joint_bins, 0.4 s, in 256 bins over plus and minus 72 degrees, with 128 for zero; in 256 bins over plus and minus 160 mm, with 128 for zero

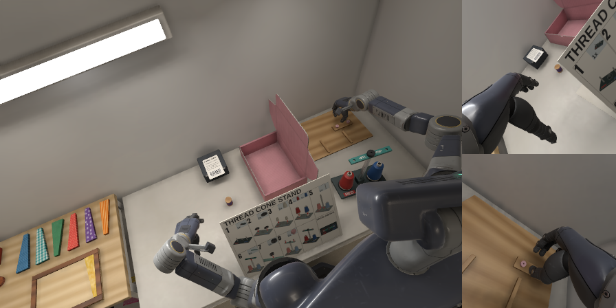R joints 48 75 -101 46 82 -35 7, 662 -417 92, 0 0 -100, 100 -9 0, 28, tips 15 25 125, 23 68 126, 6 68 125, -10 40 66, -21 39 60. L joints 50 29 -5 107 42 -115 -46, 400 380 218, 0 0 -100, -90 43 0, 96, tips 15 12 123, 21 -106 124, 4 -106 125, -13 -107 122, -28 -104 102. Torso joints 646. Base. Camera 16 249 1151, 56 -10 -82, -41 -89 -18

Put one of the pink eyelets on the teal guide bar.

127 127 128 126 128 129 127 74 128 128 128 128 128 128 128 128 128 128 128 128 128 128 128 128 128 128 128 128 128 128 255 128 128 128 128 128 128 128 128 128 128 128 128 128 128 128 128 128 128 128
